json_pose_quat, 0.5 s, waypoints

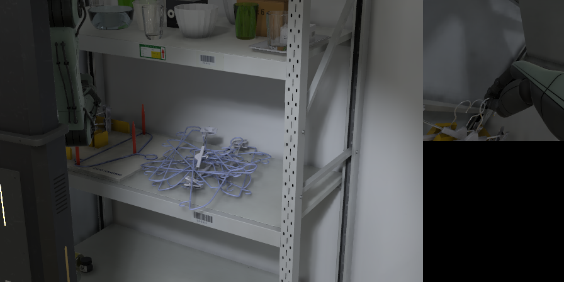R 683 423 189, 57 50 -65, 49 43 76, 0, tips 19 49 147, 32 59 150, 6 59 150, -13 50 73. Base. Camera -1274 -1101 901, 84 41 -35, 44 -90 -1
{"arm": {"position": [0.683, 0.423, 0.189], "rotation": [0.171, 0.374, 0.829, 0.380], "gripper": 0.000, "thumb": [0.019, 0.049, 0.147], "index": [0.032, 0.059, 0.150], "middle": [0.006, 0.059, 0.150], "ring": [-0.013, 0.050, 0.073]}, "base": [0.000, 0.000, 0.000]}

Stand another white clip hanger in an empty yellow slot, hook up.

{"arm": {"position": [0.674, 0.424, 0.167], "rotation": [0.150, 0.329, 0.848, 0.388], "thumb": [0.019, 0.051, 0.146], "index": [0.031, 0.057, 0.149], "middle": [0.007, 0.058, 0.149], "ring": [-0.013, 0.050, 0.072]}}
